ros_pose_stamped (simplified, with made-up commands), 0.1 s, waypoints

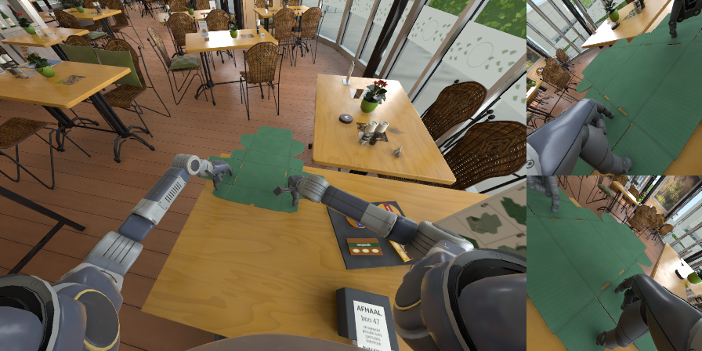R 505 -148 17, 0 0 -100, 100 6 0, 53, tips 15 1 125, 15 95 125, 6 43 74, -10 40 66, -21 39 60. L 593 148 17, 0 0 -100, -80 60 0, 53, tips 15 -1 124, 15 -93 126, 6 -44 74, -10 -40 66, -22 -39 60. Base. Head -3 52. Camera 109 -4 656, 62 -3 -78, -5 -100 0
right_pose: {position: {x: 0.5050, y: -0.1479, z: 0.0167}, orientation: {x: 0.685, y: 0.728, z: -0.002, w: 0.001}}
right_gripper: {position: 0.0525}
right_thumb: {thumb_x: 0.0154, thumb_y: 0.0014, thumb_z: 0.1250}
right_index: {index_x: 0.0152, index_y: 0.0945, index_z: 0.1253}
right_middle: {middle_x: 0.0064, middle_y: 0.0433, middle_z: 0.0743}
right_ring: {ring_x: -0.0098, ring_y: 0.0404, ring_z: 0.0657}
right_little: {little_x: -0.0214, little_y: 0.0389, little_z: 0.0595}
left_pose: {position: {x: 0.5931, y: 0.1478, z: 0.0166}, orientation: {x: 0.450, y: -0.893, z: 0.002, w: 0.000}}
left_gripper: {position: 0.0528}
left_thumb: {thumb_x: 0.0154, thumb_y: -0.0006, thumb_z: 0.1241}
left_index: {index_x: 0.0152, index_y: -0.0932, index_z: 0.1257}
left_middle: {middle_x: 0.0060, middle_y: -0.0435, middle_z: 0.0744}
left_ring: {ring_x: -0.0098, ring_y: -0.0402, ring_z: 0.0664}
left_little: {little_x: -0.0216, little_y: -0.0389, little_z: 0.0599}
base: {forward: 0.0000, left: 0.0000, turn_left: 0.000}
head: {pan: -0.051, tilt: 0.900}

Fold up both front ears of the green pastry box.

right_pose: {position: {x: 0.5044, y: -0.1483, z: 0.0151}, orientation: {x: 0.684, y: 0.729, z: -0.002, w: -0.003}}
right_gripper: {position: 0.0554}
right_thumb: {thumb_x: 0.0154, thumb_y: -0.0019, thumb_z: 0.1242}
right_index: {index_x: 0.0153, index_y: 0.0941, index_z: 0.1253}
right_middle: {middle_x: 0.0064, middle_y: 0.0433, middle_z: 0.0745}
right_ring: {ring_x: -0.0099, ring_y: 0.0405, ring_z: 0.0661}
right_little: {little_x: -0.0213, little_y: 0.0389, little_z: 0.0600}
left_pose: {position: {x: 0.5894, y: 0.1481, z: 0.0148}, orientation: {x: 0.450, y: -0.893, z: 0.001, w: 0.001}}
left_gripper: {position: 0.0536}
left_thumb: {thumb_x: 0.0153, thumb_y: -0.0006, thumb_z: 0.1241}
left_index: {index_x: 0.0148, index_y: -0.0935, index_z: 0.1254}
left_middle: {middle_x: 0.0060, middle_y: -0.0437, middle_z: 0.0742}
left_ring: {ring_x: -0.0098, ring_y: -0.0405, ring_z: 0.0664}
left_little: {little_x: -0.0213, little_y: -0.0389, little_z: 0.0595}
base: {forward: -0.0002, left: -0.0001, turn_left: 0.000}
head: {pan: -0.033, tilt: 0.894}
